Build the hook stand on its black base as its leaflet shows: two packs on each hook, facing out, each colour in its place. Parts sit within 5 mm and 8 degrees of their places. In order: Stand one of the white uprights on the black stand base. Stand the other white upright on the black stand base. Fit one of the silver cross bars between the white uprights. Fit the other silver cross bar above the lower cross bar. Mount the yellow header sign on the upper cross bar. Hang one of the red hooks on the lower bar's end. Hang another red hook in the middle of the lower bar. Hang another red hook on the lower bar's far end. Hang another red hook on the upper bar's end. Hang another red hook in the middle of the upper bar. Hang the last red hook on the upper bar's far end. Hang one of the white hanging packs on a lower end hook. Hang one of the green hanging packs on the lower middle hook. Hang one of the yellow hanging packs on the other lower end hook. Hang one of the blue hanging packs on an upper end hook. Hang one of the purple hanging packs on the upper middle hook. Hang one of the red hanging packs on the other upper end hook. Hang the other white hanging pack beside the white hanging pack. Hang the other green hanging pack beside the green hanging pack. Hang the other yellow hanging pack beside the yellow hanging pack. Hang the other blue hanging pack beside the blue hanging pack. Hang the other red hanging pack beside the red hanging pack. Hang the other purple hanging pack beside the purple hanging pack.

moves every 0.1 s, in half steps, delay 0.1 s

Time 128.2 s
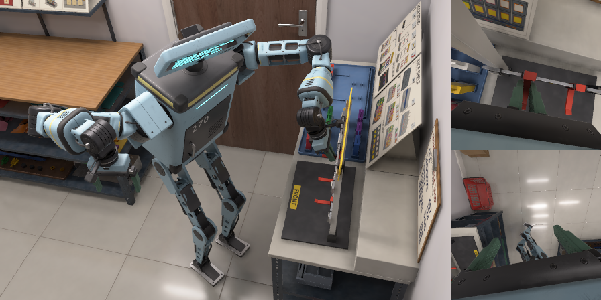C545 R392761476500600499401500511110e335728523 L571833557542590489472501404013e567761634

L502508499
L500512500
L500516500
L500518500
L500514500
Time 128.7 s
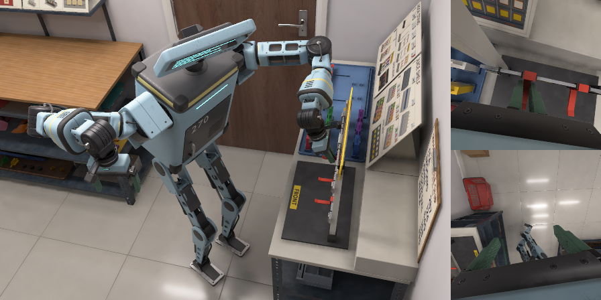C545 R392761476500600499401500511110e335728523 L571835557542590489472501404013e567763634

L500512500
L500508500
hold
hold
L500504500500500500513
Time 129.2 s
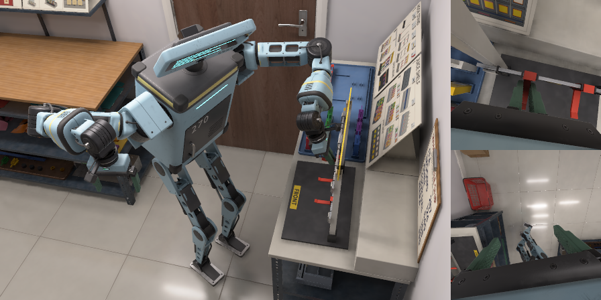C545 R392761476500600499401500511110e335728523 L571837557542590489472501404013e567764634

Le500494500
hold
hold
hold
hold
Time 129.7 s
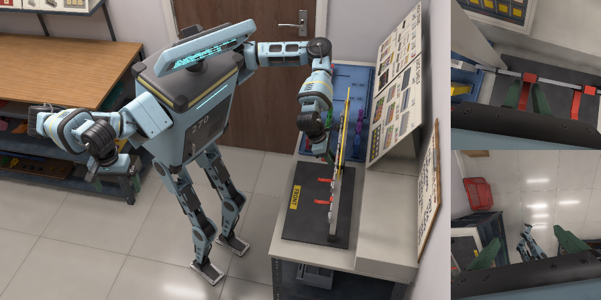C545 R392761476500600499401500511110e335728523 L571838557542590488472501404026e567763633

L498496501
L488476504
L478456507
L463452511
L451460517
L447472526e498480504
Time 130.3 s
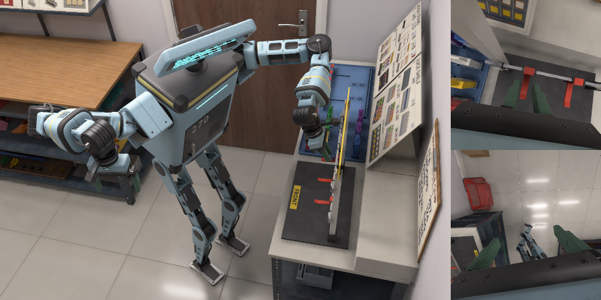C545 R392761476500600499401500511110e335728523 L567831558542590488472501404026e566760635

L454484535e500484513
L483496551e505494539
L516502564e508502567
L540508580e506506594
L552510588e501512610
